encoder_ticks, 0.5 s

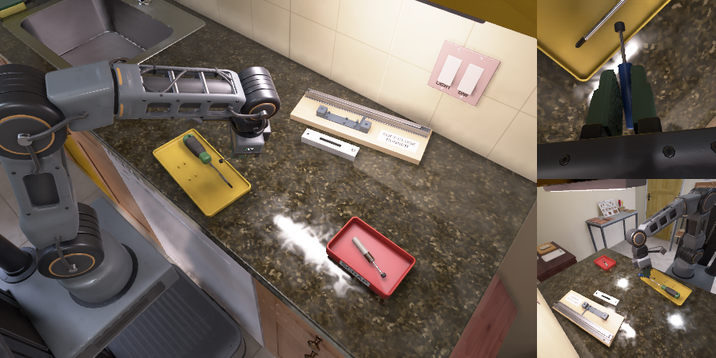R joints 24 8 104 15 78 9, 422 -111 90, -4 30 -95, 62 76 22, 12. Torso joints 404. Base. Camera 91 -520 686, 42 42 -80, 67 -74 -3
2327,2138,3228,2224,2940,2148,12,404,0,0,2048

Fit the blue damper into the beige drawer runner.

2273,2258,3046,2072,2923,1827,8,404,0,0,2048
